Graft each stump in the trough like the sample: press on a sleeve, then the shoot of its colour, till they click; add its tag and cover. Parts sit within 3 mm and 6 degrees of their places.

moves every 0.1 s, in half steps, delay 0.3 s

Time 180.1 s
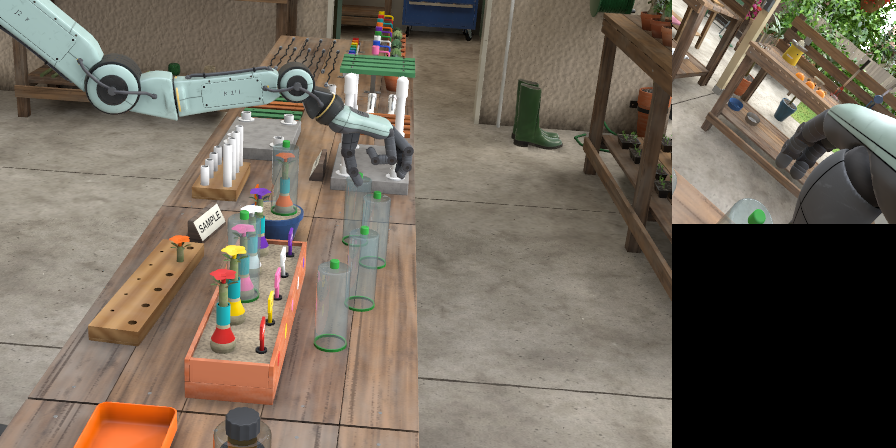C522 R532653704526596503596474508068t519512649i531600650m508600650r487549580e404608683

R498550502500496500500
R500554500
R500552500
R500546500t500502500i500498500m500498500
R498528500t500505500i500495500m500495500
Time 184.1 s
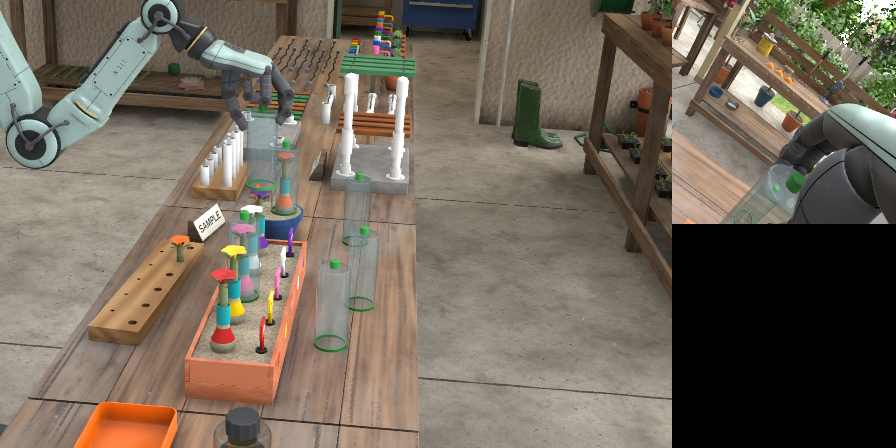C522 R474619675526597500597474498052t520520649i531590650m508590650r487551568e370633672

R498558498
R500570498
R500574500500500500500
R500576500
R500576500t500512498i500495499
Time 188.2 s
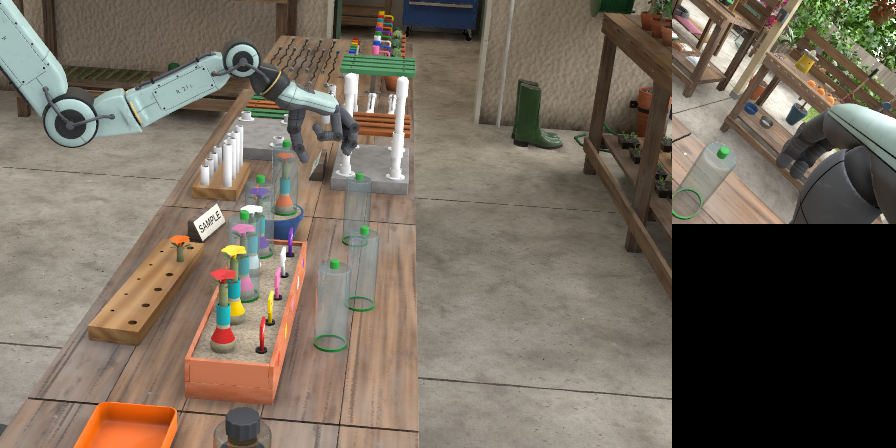C522 R506645712524597505596476515069t519512649i530600650m508600650r487548580e385624684

R542538547
R524542528502496498500
R509534513
R503516504
R500502500500500498500
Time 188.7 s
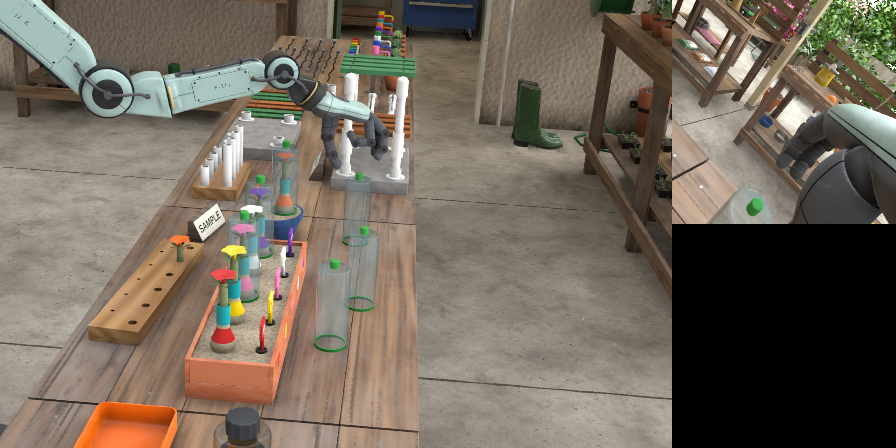C522 R522654731524597506594475523069t519512649i530600650m508600650r487548580e399612692

hold
hold
R502516500
R502536498
R500550498500502498500
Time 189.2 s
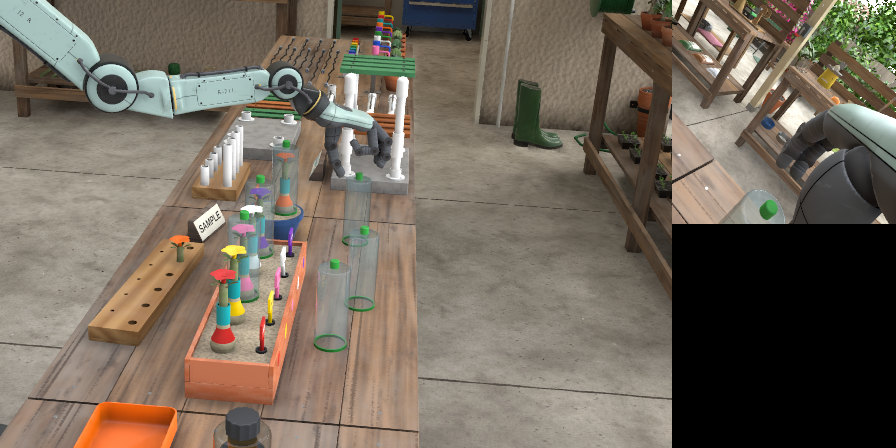C522 R524658732525597507594474524069t519512649i530600650m508600650r487548580e400611693

R500552498t500501500
R498540500t500504500i500496500m500496500
R500518500t500505500i500495500m500495500
R500506500t500505500i500495500m500495500
Rt500504500i500495500m500495500
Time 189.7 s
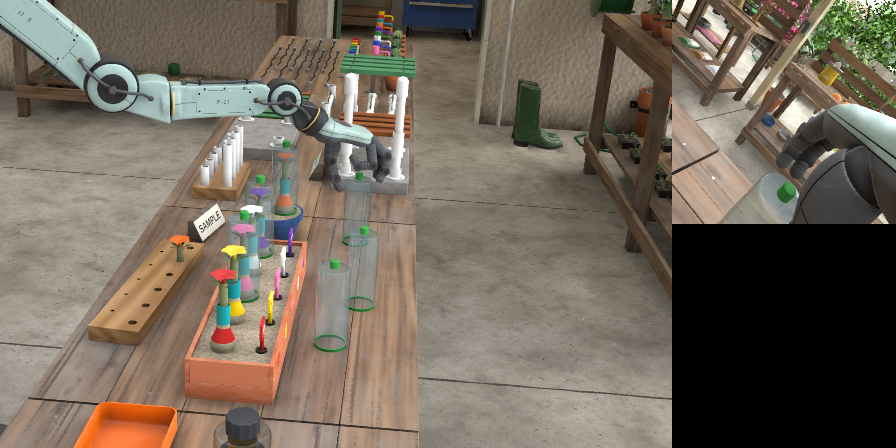C522 R524668732525597506594474523069t519512649i530600650m508600650r487548580e400610693

Rt500504500i500495500m500495500
Rt500504500i500495500m500495500
Rt500499500i500495500m500500499
Rt500503500i500499500m500499500
Rt501508499i500499500m500497499r500500498
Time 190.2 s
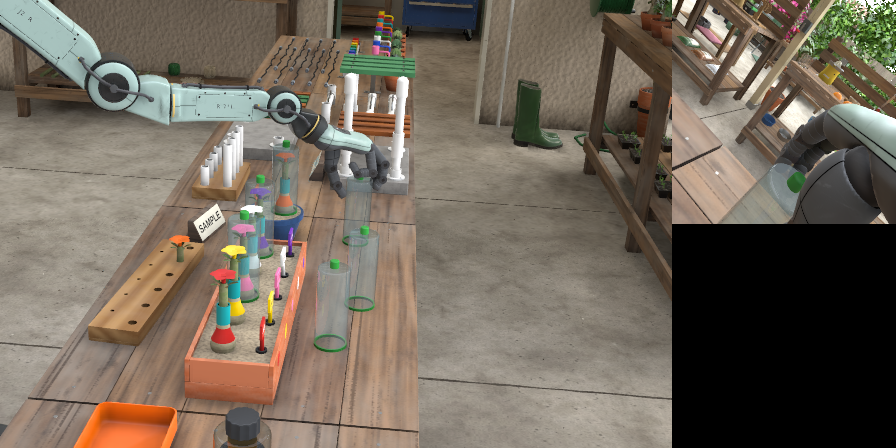C522 R524670732526596506594473523056t519518649i530593650m508593650r487548580e400610693

R499486496t501513498i500497499m500494499r500500496
R498466492
R495446475500502500500t501512499i500494499m500493499r500500496
R490434449500506500500i499494500m500492499r500500497
R485432427500508500500t500510499r500500497
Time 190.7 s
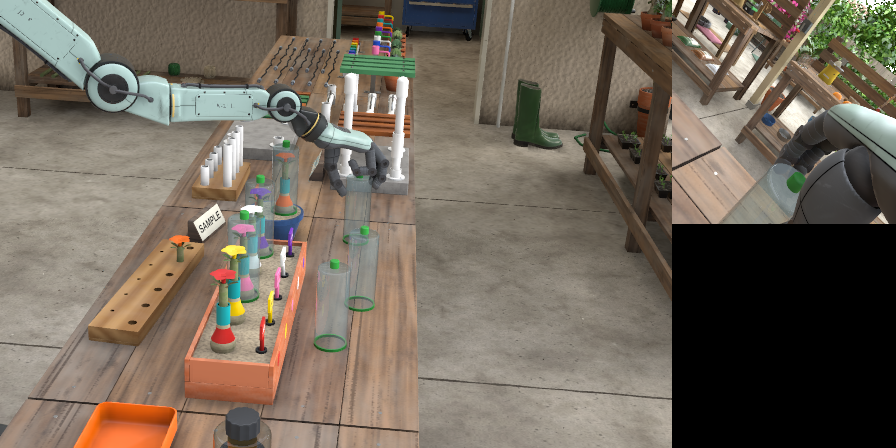C522 R524669732526596506594474523053t520520648i531591650m508592650r487549577e400610693

R485436417500510500500r500501497
R484444411500510502500
R484448409500510502500t500511498i500496499r500501497
R481450408500512500500
R476450409500512500500r500501497
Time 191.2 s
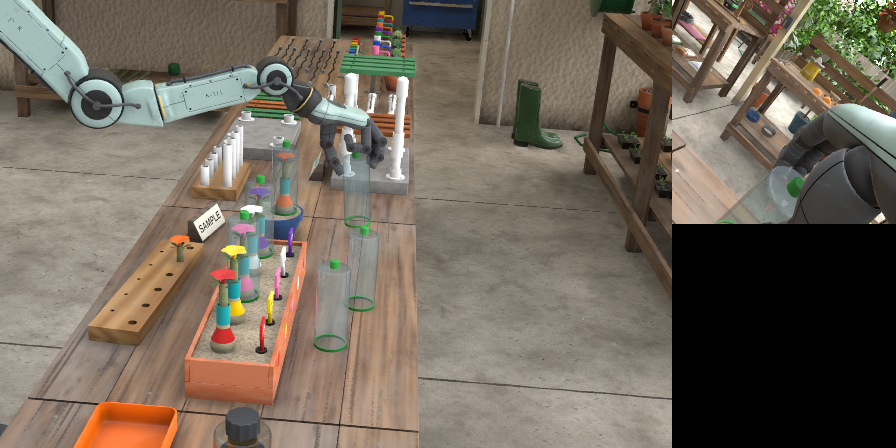C522 R521651715527596505595473517050t520521649i530589650m508590650r487549572e395617686

R468450413498510502500
R463450416498510502500
R457448419500512500500r500501499
R450448422500512500500
R441450428498512502500
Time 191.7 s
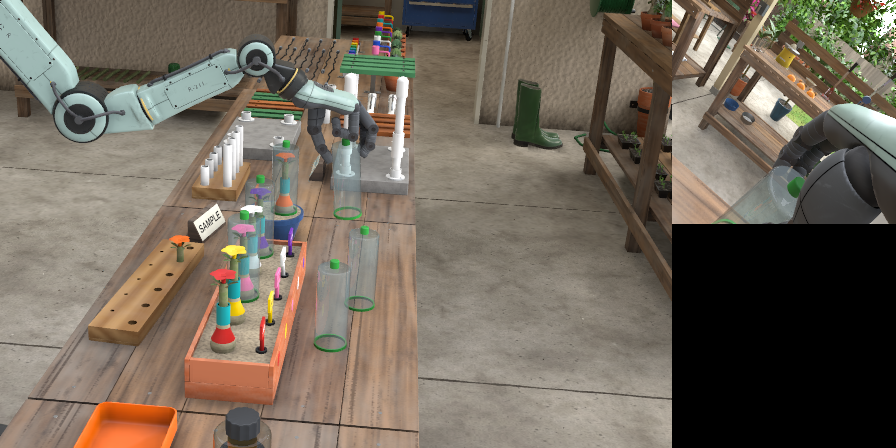C522 R514637690527596502596473507050t520520648i531589650m508590650r487551568e390621677

R436450433498512502500
R430450437500512502500
R427452441500512502500
R423456444498512502500
R419462445498512502500
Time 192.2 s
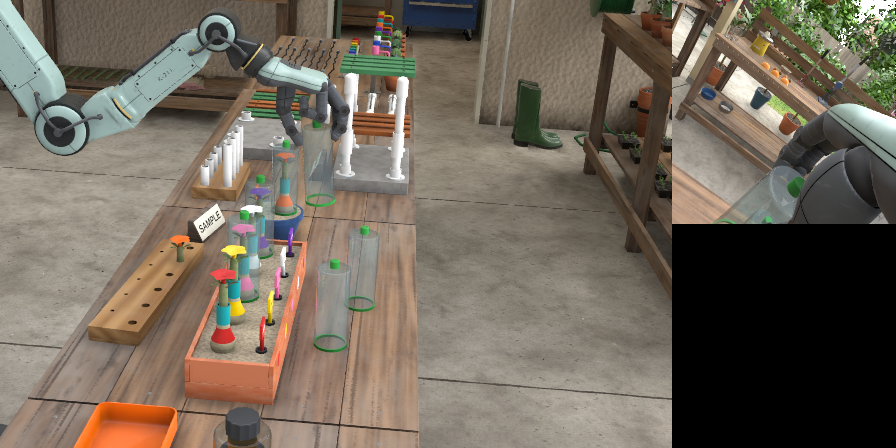C522 R498623670527596499596473497050t520520648i531589650m508590650r487551567e384625671

R424476446500510502500
R434496454500508502500
R452516467500506502500
R474532481500504502500
R490530492
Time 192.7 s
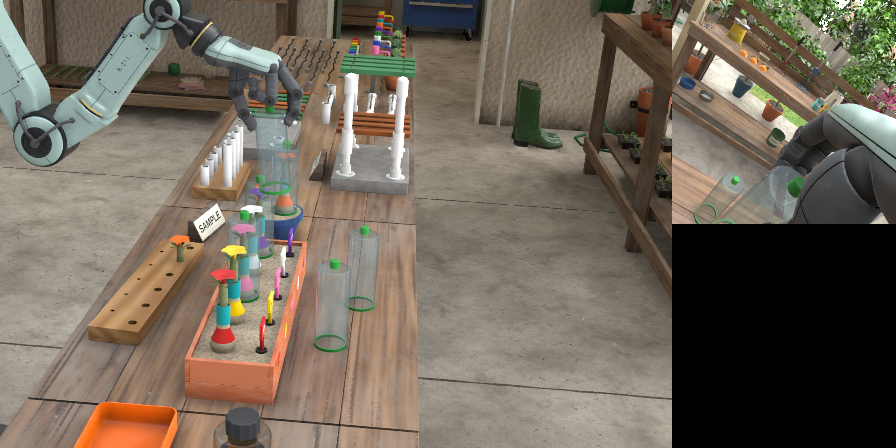C522 R477613655527596497595473487050t520520648i531589650m508590650r487551567e376630666

R498516498498502502500
hold
hold
hold
R502504500499500506500
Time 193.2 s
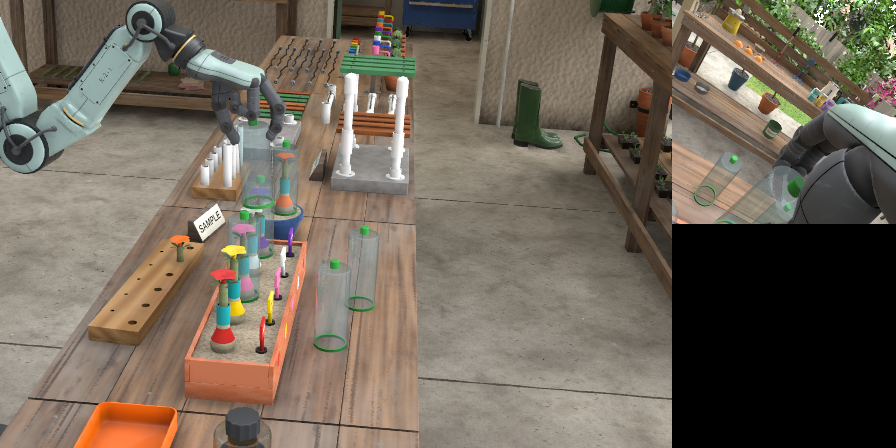C522 R472619651526596496595474484050t520520648i531589650m508590650r487551567e369633665

R504512501498500513500
R504528501498500513500
R502546502500500508500
R500560500
R500566500
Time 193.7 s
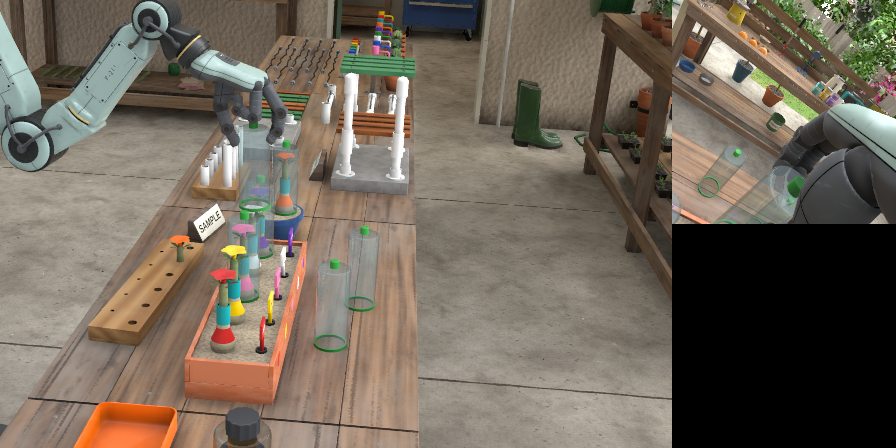C522 R472621651520598495597479484050t520520648i531589650m508590650r487551567e371632665

R498570500
R498572500
R500570500
R500568500
R500558500
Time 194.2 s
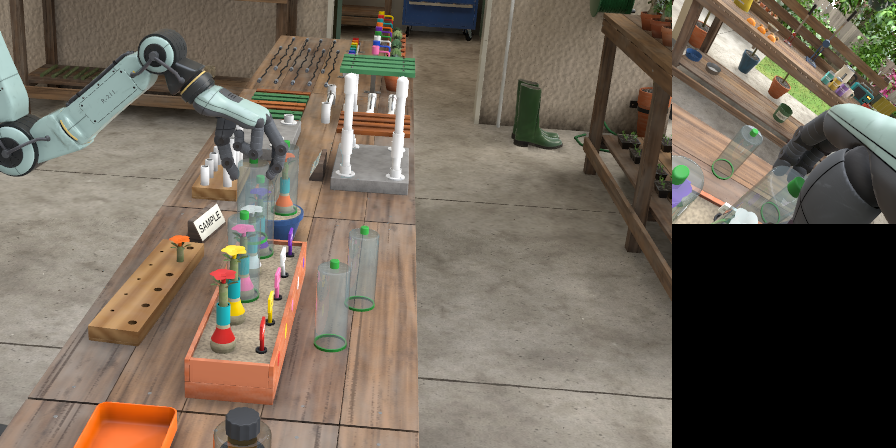C522 R472639652518598495597482484050t520520648i531589650m508590650r487551567e363635666

R498546500
R498526500
R500508500
hold
hold
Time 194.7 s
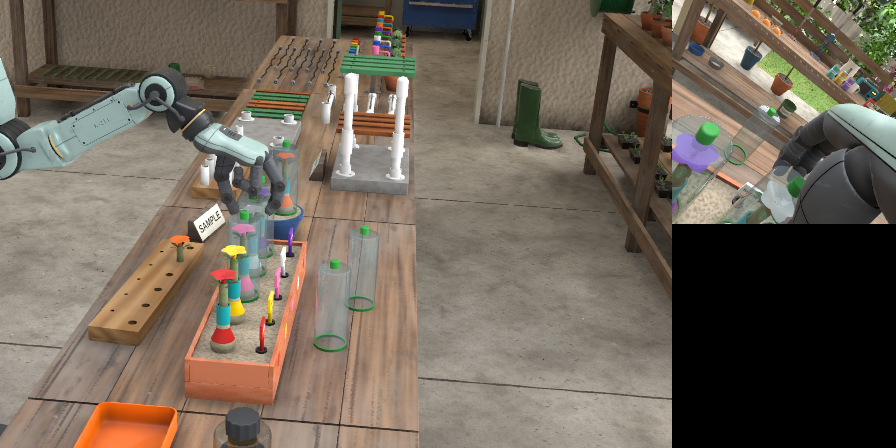C522 R472654652518598495597482484050t520520648i531589650m508590650r487551567e355638668

Rt500506500i500498500m500497499
Rt500500501i500499500m500499500
Rt500499500i500501500m500501500
hold
Rt500500499i500502500m500501500
Rt500499500m500501500
Rt500496500i500505500m500506500r500500501
Rt500493500i500507500m500508500r500498506
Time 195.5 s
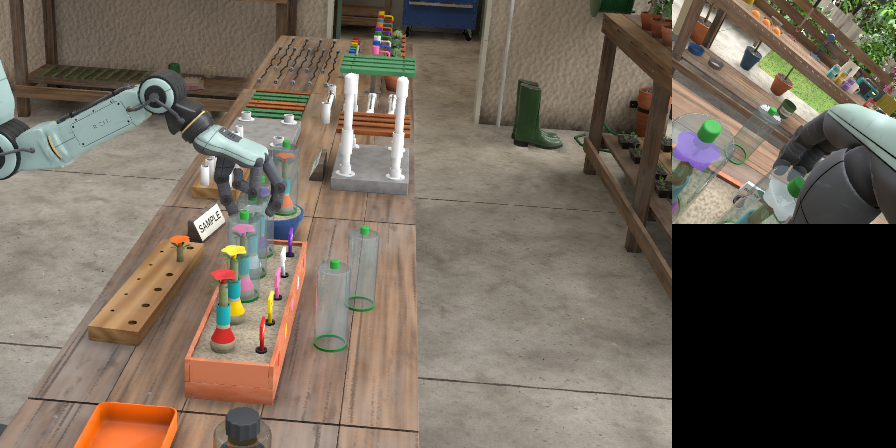C522 R472655652518598495597482484053t520518649i531590650m508591650r487551567e354638668

Rt500495500i500506500m500505500r500497508
Rt500499500r500497508
Rr500499506
Ri500501500r500500504
R500488500
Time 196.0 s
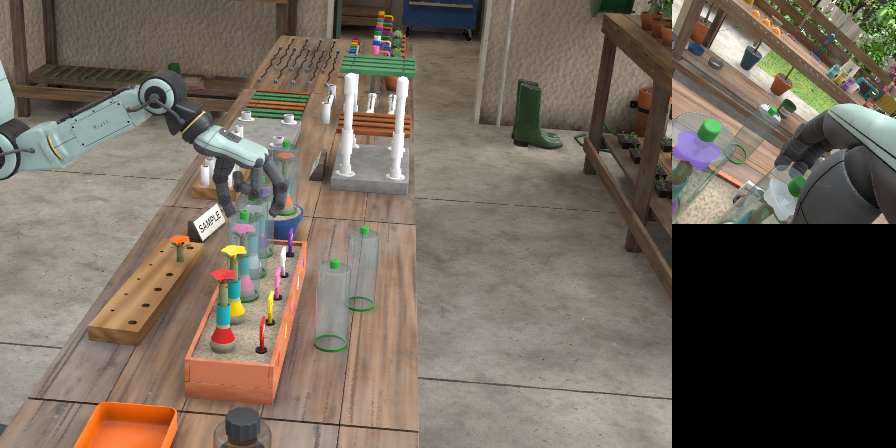C522 R472655651518598495597482484065t520513648i531596650m509598650r487550571e354638668

R500470500
R500446500r500500501
R502422500
R510420500
R523438502500498500500
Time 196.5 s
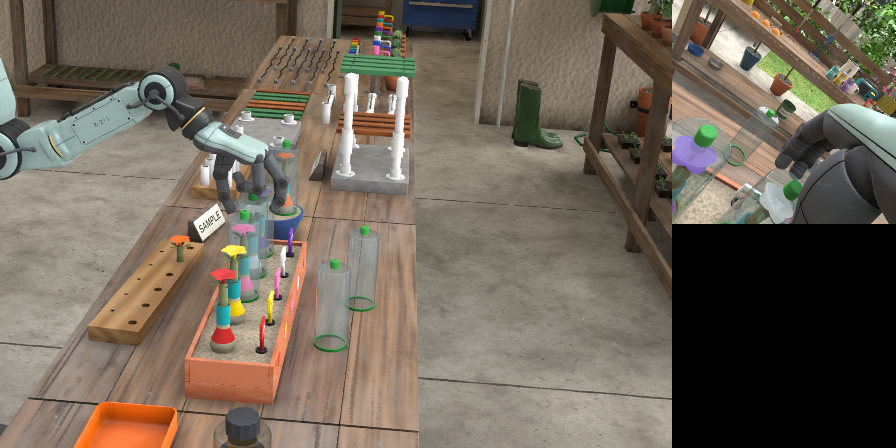C522 R472653651518598495597482484066t520513648i531598650m509599650r487548579e355638668

R541466502t500499500i500502500m500502499
R564494503500498498500
R580516504501498496500m500501500
R589526505501498496500
R593530506501496494500
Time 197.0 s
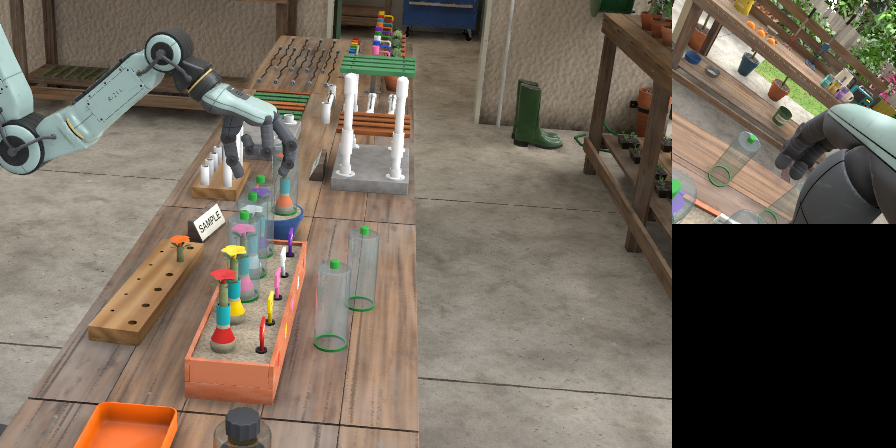C522 R477635652518598495597481485066t520513648i531599650m509599650r487548580e367634666

R595532505501496494500
R595534503501498494500
R595532505500498492500
R587540505500498492500
R572550504501498494500
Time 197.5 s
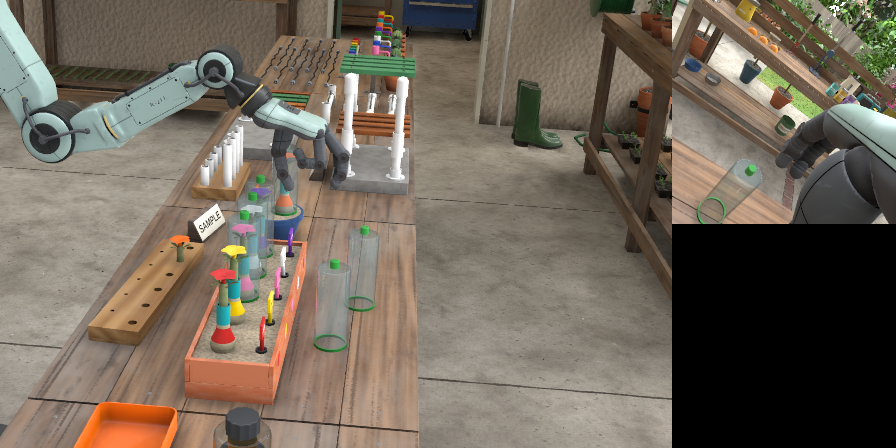C522 R499641653521598496597479487068t520513648i531600650m509600650r487548580e382627665

R551554502
R527550501
R508536500499500496500
R500516500
hold
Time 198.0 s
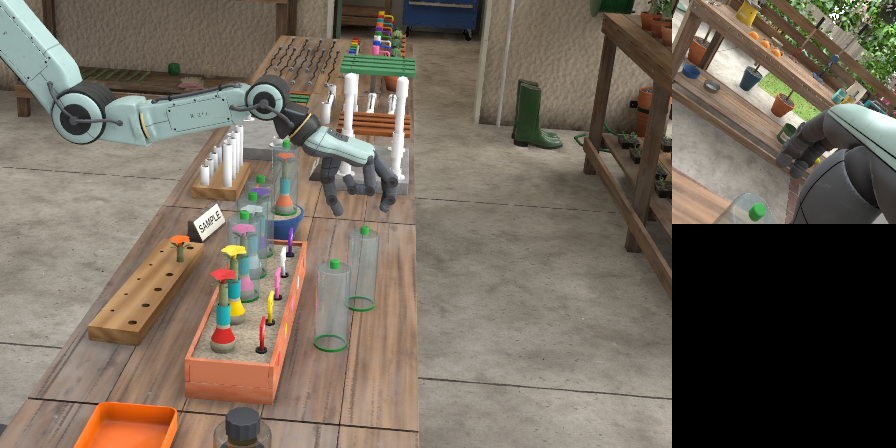C522 R523653655524597497596476489068t520513648i531600650m509600650r487548580e395617665

hold
hold
R502522500502500500500
R500544500
R500554500
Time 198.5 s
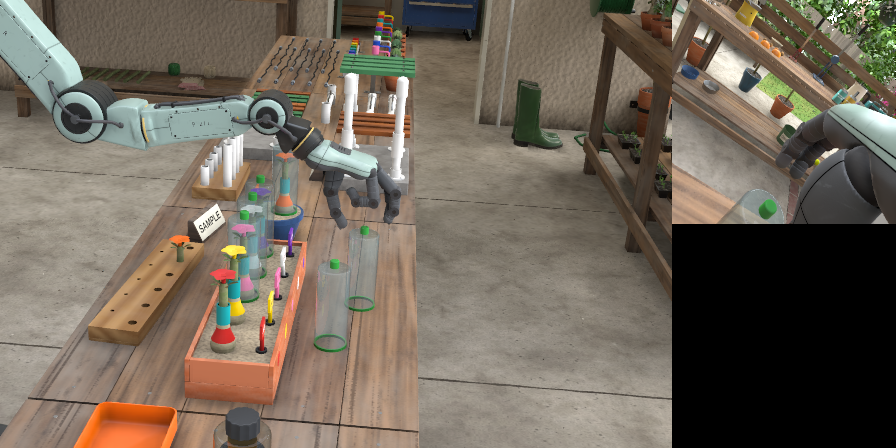C522 R524658655526597497596474490068t520513648i531600650m509600650r487548580e395617665

R500550500t500503500i500498500m500498500
R500532500t500506500i500495500m500495500
R500514500i500495500
Rt500504500i500495500m500495500
Rt500504500i500495500m500495500
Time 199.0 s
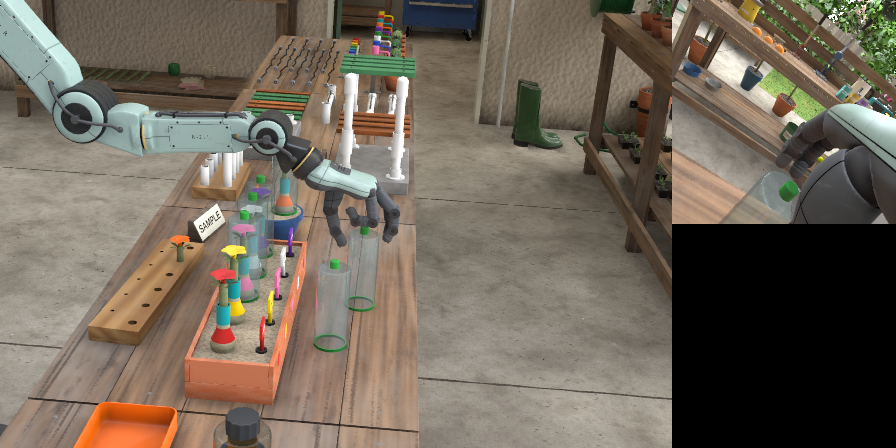C522 R525668655526597498596474489067t520513648i531600650m509600650r487548580e395617665

Ri500495500m500495500
Rt500498500i500495500m500499500
Rt500503500i499499500m500499499
Rt500509499i499499500m499497499r500500497
R498496500t501514499i499497500m499495499r500500496
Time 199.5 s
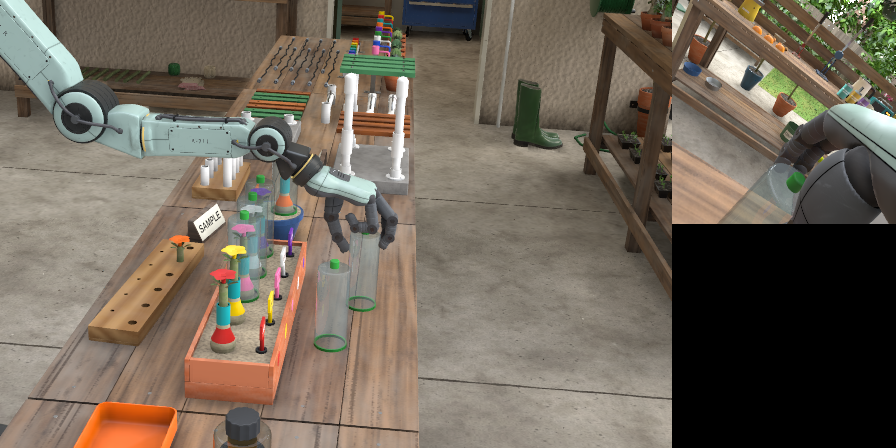C522 R525670655526597498596474489055t520518649i531592650m509592650r487548580e395617665

R498480500t501511499
R500456498t501511499i500493499m500493499r500500497
R497428495t500511499r500500497
R494408489r500500497
R488402480t500512498r500501497
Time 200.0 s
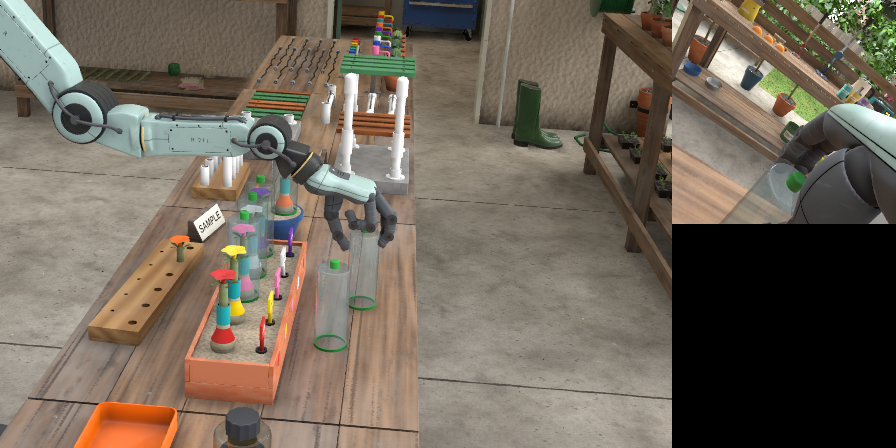C522 R524669655526597498596474489052t520520649i530592650m508592650r487548576e395617665

R480404471500502500500r500501497
R471412459500504500500
R465424446500504502500r500501497
R458438433500506502500
R450452424500506500500
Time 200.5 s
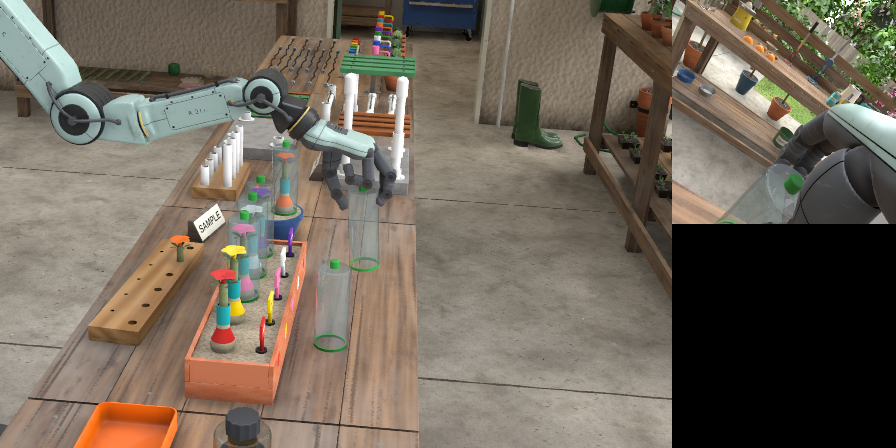C522 R522647651526596498596473489050t519521649i531591650m508590650r487549572e394618663

R444462424500506502500r500502499
R438462425500508502500
R432462428500508500500
R428464435500506500500
R423464440500506502500
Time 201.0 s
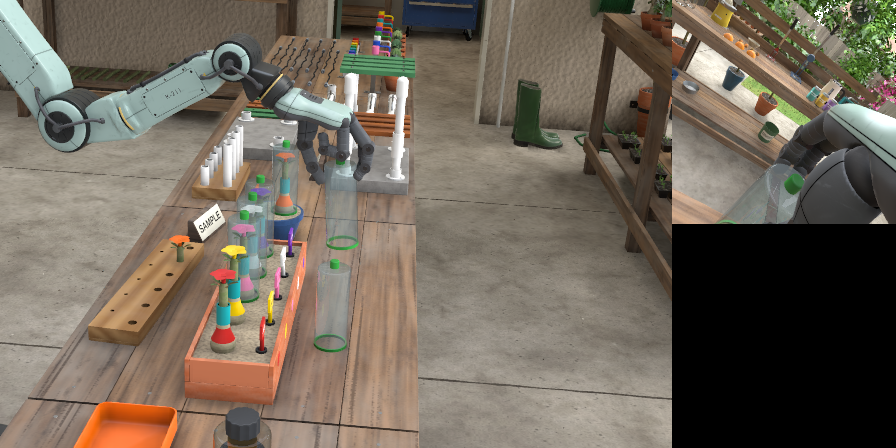C522 R509629632526596496595473483050t519521648i531591650m508590650r487551568e390619655

R419466445500506502500
R416468450500508502500
R415472454500508502500
R418484457500506502500
R429500463500506502500
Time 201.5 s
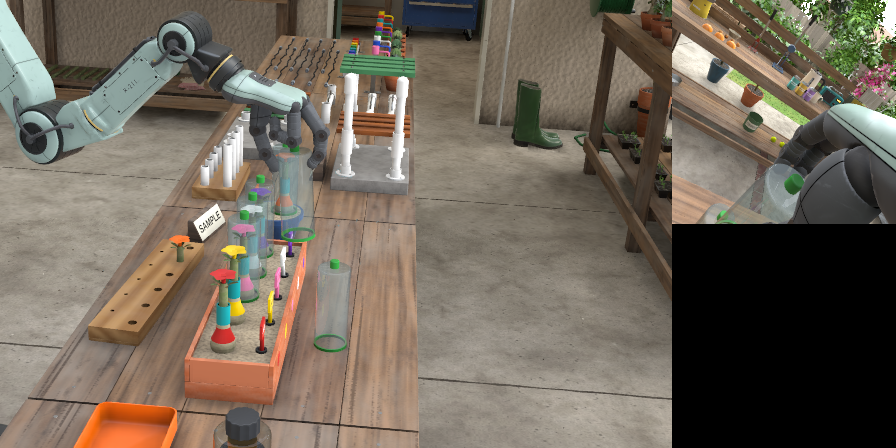C522 R489618615527596495594473477050t519521648i531591650m508590650r487552568e382623648

R452518475
R477528486
R493522495
hold
hold
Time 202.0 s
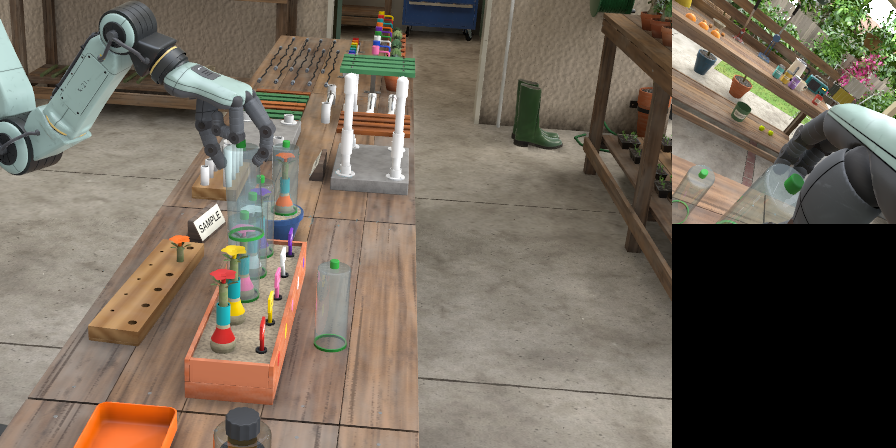C522 R470616604526596493592473472050t519521648i531591650m508590650r487552568e373628645

hold
R498504498502500508500
R500514498504500511500
R502532498504500509500
R500550498504500507500
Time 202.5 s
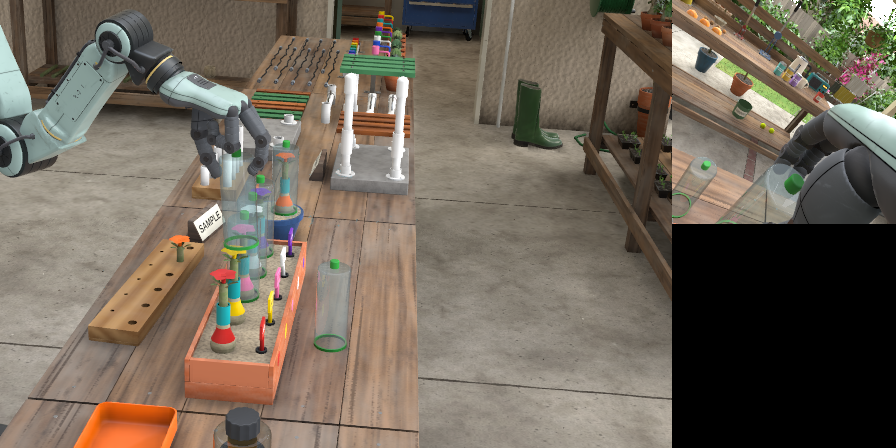C522 R469619604525596493592474472050t519521648i531591650m508590650r487552568e371629646

R498562498
R498566498
R498568500
R500568502
R500568502
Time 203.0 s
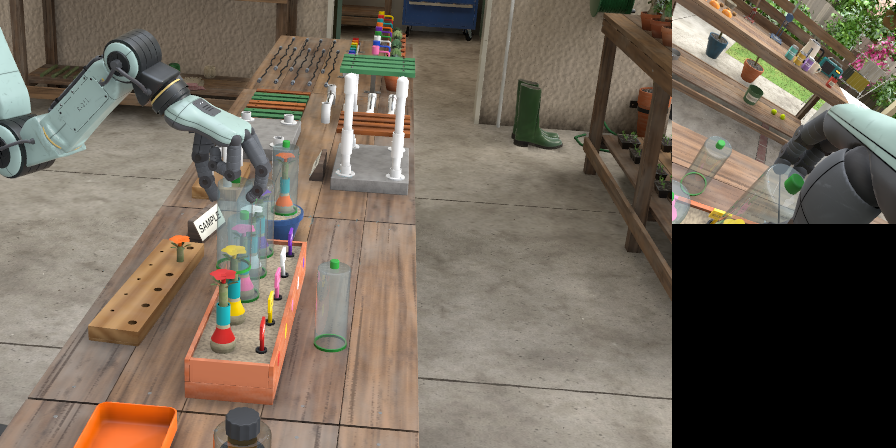C522 R468629603518598496594482471050t519521648i531591650m508590650r487552568e370629646

R498568500
R498558500
R500546500
R500524500
R500508500
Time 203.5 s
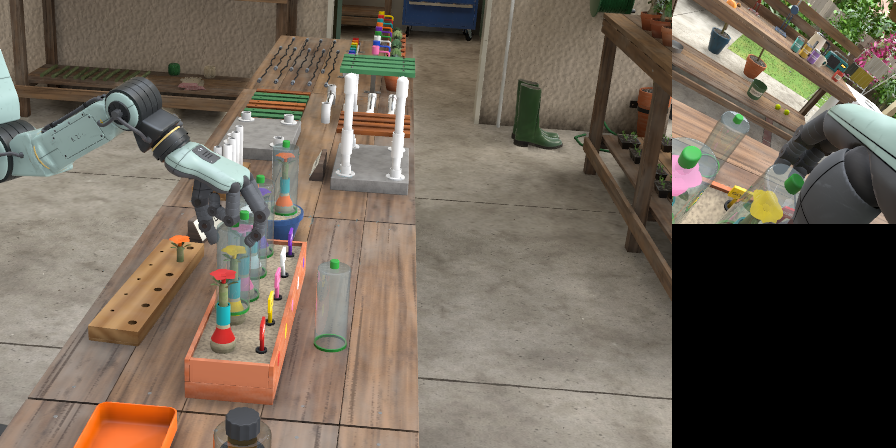C522 R468648603518598496594482471050t519521648i531591650m508590650r487552568e362634651

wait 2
Rt500506500i499497500m500498500
Rt500500501i500499500m500499500
Rt500499500i500501500m500501500
hold
Rt500500499i500501500m500501500
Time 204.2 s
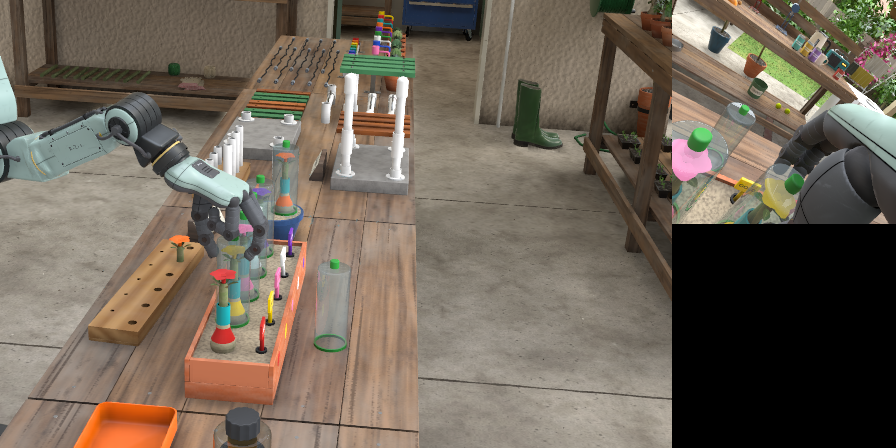C522 R468654603518598496594482471051t519520649i531591650m508590650r487552568e360634653

Rt500499500i500501500m500501500
Rt500495500i500505500m500506500r500500501
Rt500493500i500506500m500507500r500498505
Rt500496500r500497508
Rr500497508
Rr500499506
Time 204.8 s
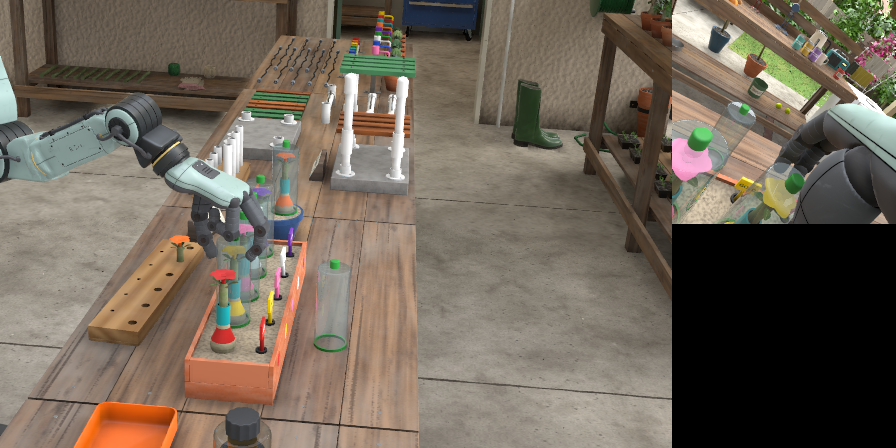C522 R468655603518598496594482471055t519518648i531593650m508592650r487552568e360635653

Rr500500504
R500488500r500500502
R500468500
R500444500
R502420502
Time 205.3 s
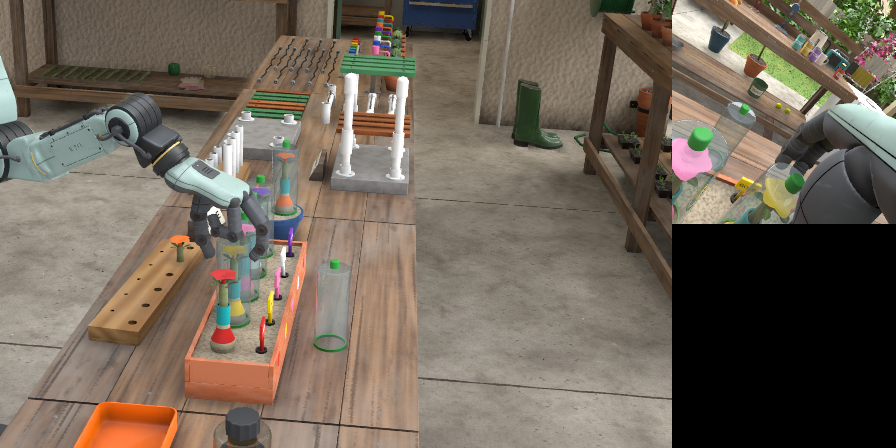C522 R468655603518598496594482471066t519513649i531598650m508599650r487549578e360635653

R511420504
R524440505500500498500
R543472512t501499500i500502500m500502500
R567504517498502498500
R582526522497502496500t500499500
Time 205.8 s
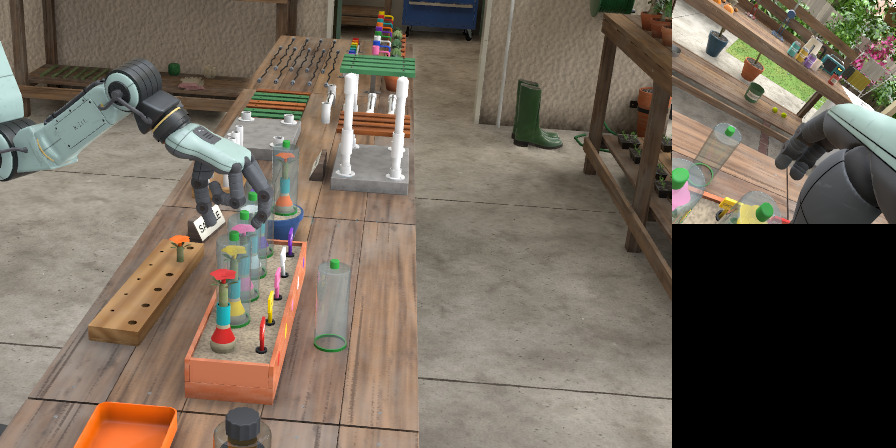C522 R469639604518598496594481471066t519513649i531598650m508599650r487549579e366632649

R591534525497500495500
R593538526497500495500
R591540527497502495500
R584544524497502495500
R576554521497500495500
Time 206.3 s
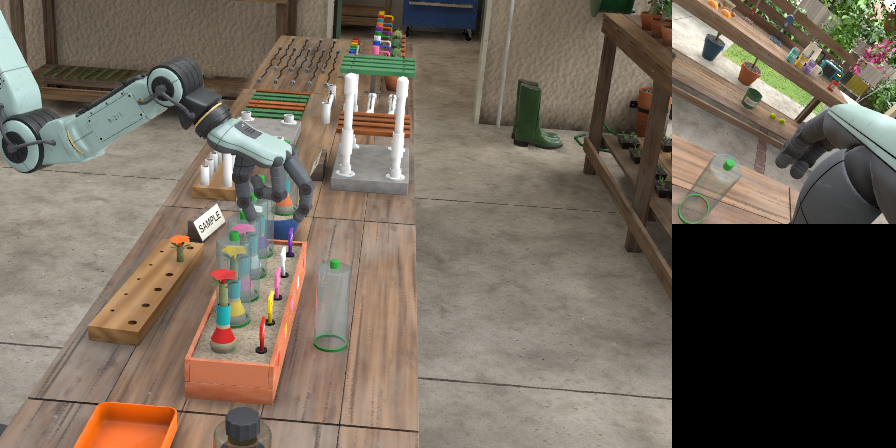C522 R488640608520598494593479471069t519512649i531600650m508600650r487549579e376627650

R554558516499500494500
R528554507
R509538502
R500518500
hold
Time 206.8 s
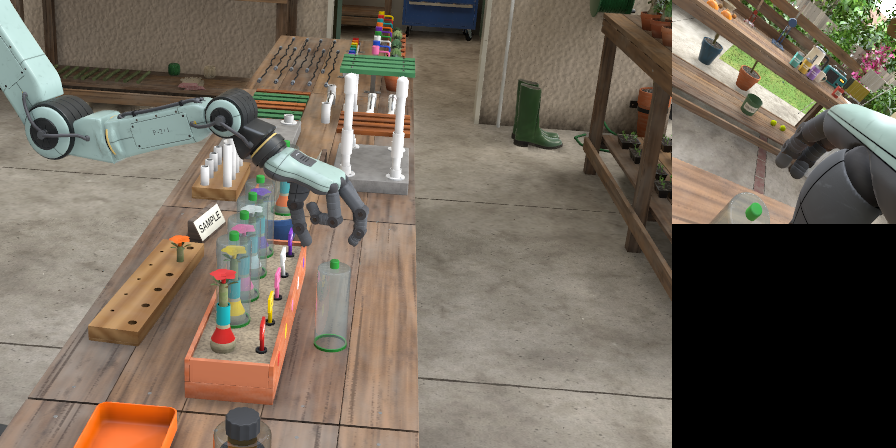C522 R509653614523597493592476471069t519512649i531600650m508600650r487549579e387621652

R500500500
hold
R500512500
R500532500498500498500
R500548500
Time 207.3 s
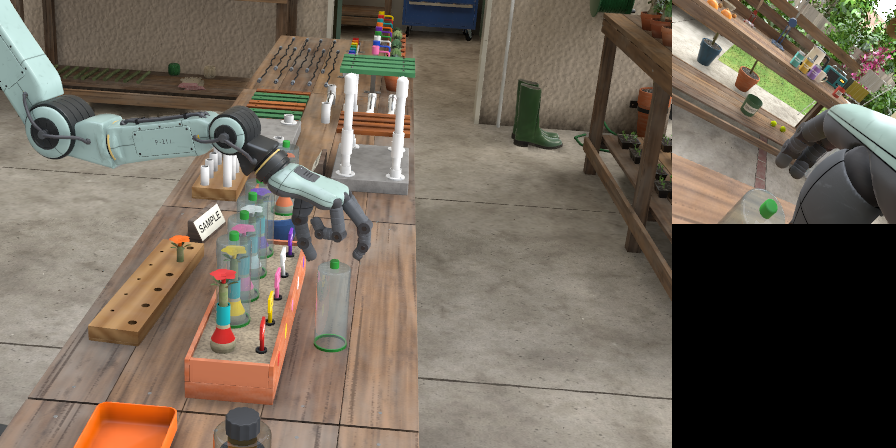C522 R510658615524597493592475471069t519512649i531600650m508600650r487549579e387621652

R500552500
R500542500t500504500i500496500m500497500
R500524500t500506500i500495500m500495500
Ri500495500m500495500
Rt500504500i500495500m500495500
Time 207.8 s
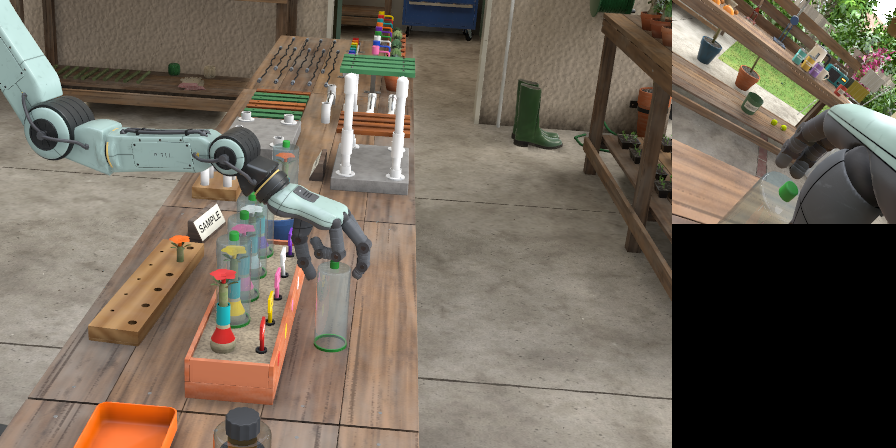C522 R511668615525597492592474471069t519512649i531600650m508600650r487549579e386622652

Rt500504500i500495500m500495500
Ri500495500m500495500
R500500500t500499500i499500500m500495500
Rt500502500i499499500m500499500
Rt501507499i499497499m500499499r500500498
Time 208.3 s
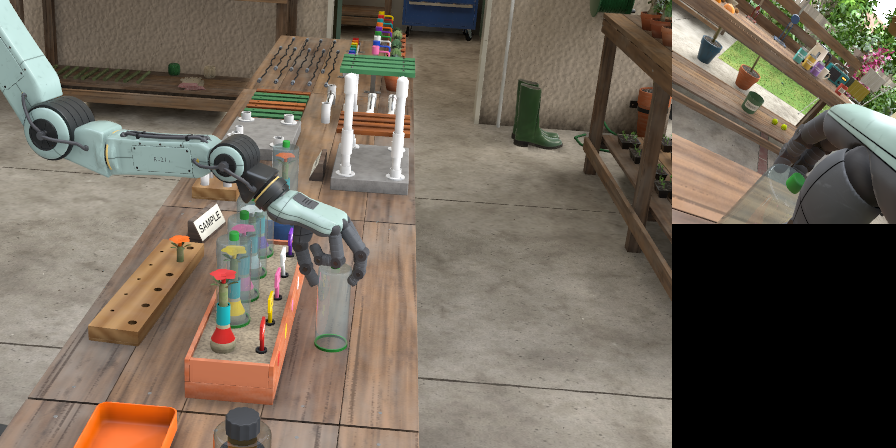C522 R511670615525596492592474471055t519518649i531593650m508593650r487549579e386622652

R500488500t501513499i500495500m500497499r500500496
R500466500m500496499
R497436496t500512499i500493500m500494499r500500497
R494408493i499492499m500493499r500500497
R491394486r500500497
R485392476t501513498r500501497
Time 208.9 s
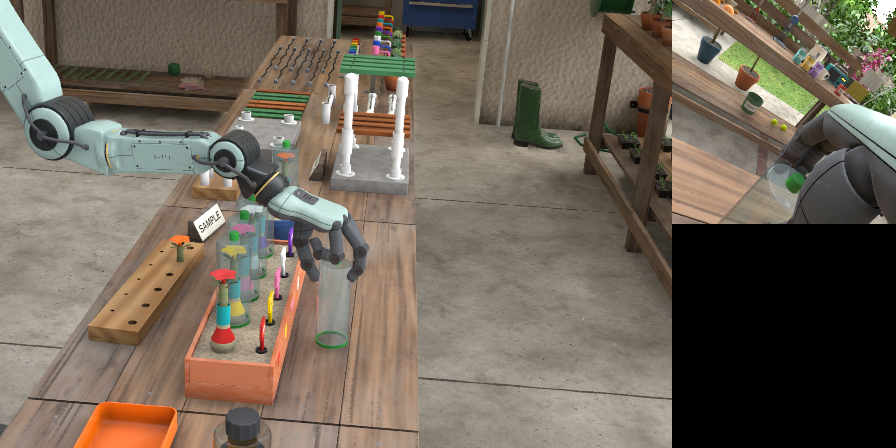C522 R511668615525596492592474471052t520520649i531592650m508591650r487549576e386622652

R478400462r500501497
R469412445
R456426431500502502500r500501497
R446438423
R436446427500502500500
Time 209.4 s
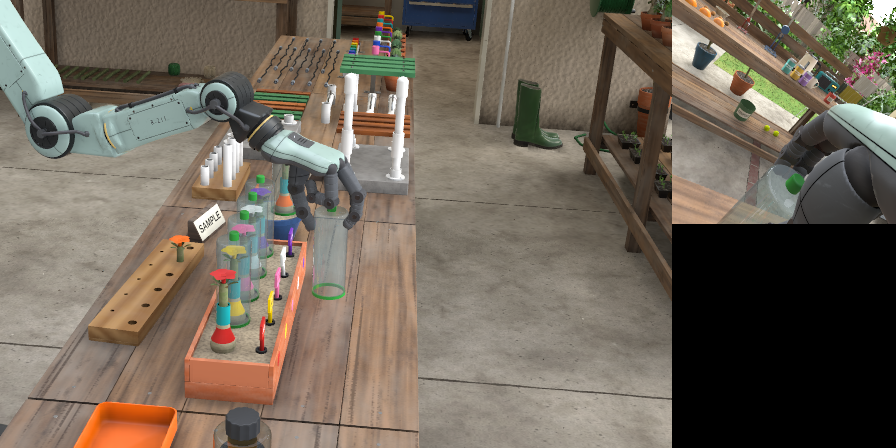C522 R507640609525596491592473471051t519520649i530590650m508590650r487549571e388620649

R426450435r500501499
R418452445502504500500
R411450455
R411460463500502502500
R416478470
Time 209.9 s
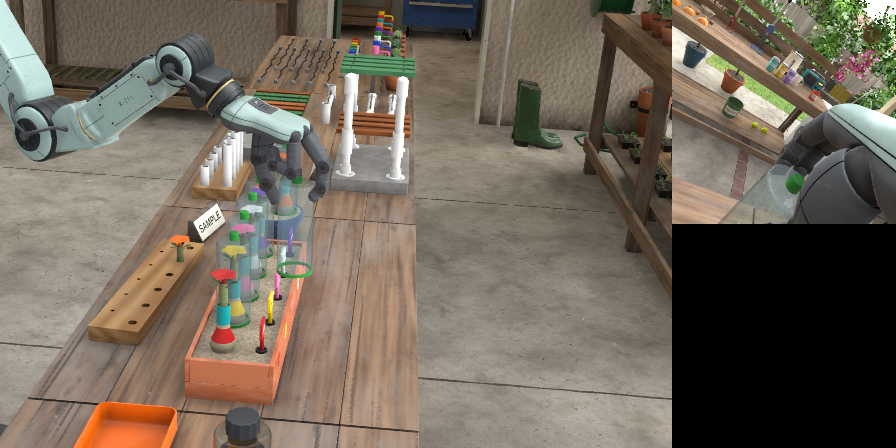C522 R493624592525596491591473469051t519520649i530590650m508590650r487550568e384619639

R436502478500502502500
R463524487
R485528495
R496514499
hold
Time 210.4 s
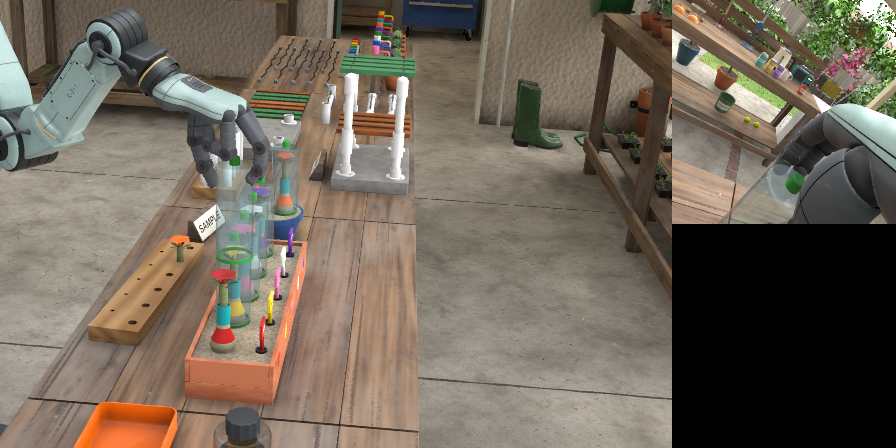C522 R469615580526596491590473467051t519520649i530590650m508590650r487551568e375622634

hold
hold
R500522500502500502500
R500544500503500504500
R500562500
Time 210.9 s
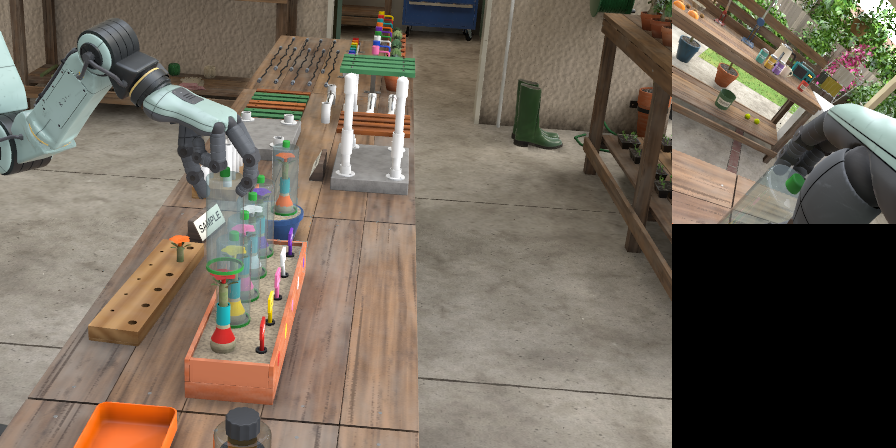C522 R467619580525596491591473467051t519520649i530590650m508590650r487551568e372624635

R502568500
R500576500
R500574500
R498574500
R498572500
